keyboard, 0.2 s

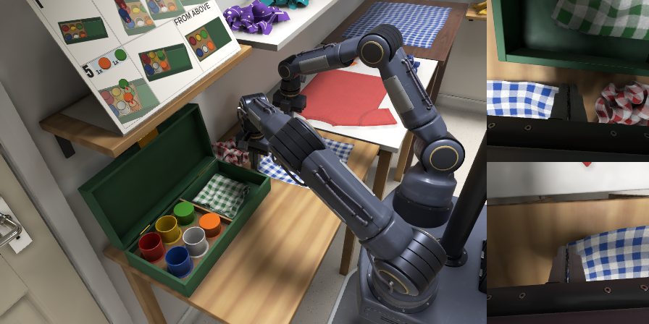R 106 760 1129, -4 100 2, 87 5 -49, 2. L -22 760 901, -4 100 3, -87 -5 49, 2. Base. Camera 802, -5 64 77, 100 8 0

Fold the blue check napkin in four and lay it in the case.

R> d7 r7 s3 z2 L> d7 r6 s4 z2
